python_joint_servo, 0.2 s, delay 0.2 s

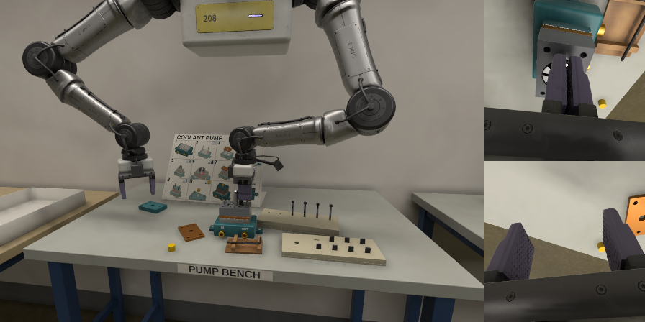R joints 18 62 -98 118 12 -56 52, 119 -301 990, 0 0 -100, -57 82 0, 72. L joints 22 20 -108 108 15 -82 14, 90 26 979, 0 0 -100, 100 -2 0, 3. Torso joints 708. Base. Camera 817 111 1240, -97 -13 -21, -13 99 -1
right.servo_j([0.311, 1.086, -1.716, 2.062, 0.216, -0.971, 0.909])
right.gripper.move(0.072)
left.servo_j([0.385, 0.351, -1.886, 1.879, 0.265, -1.432, 0.245])
left.gripper.move(0.003)
torso.move(0.708)
base.move(0.000, 0.000, 0.000)

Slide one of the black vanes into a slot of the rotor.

left.servo_j([0.384, 0.350, -1.886, 1.870, 0.264, -1.426, 0.244])
left.gripper.move(0.000)
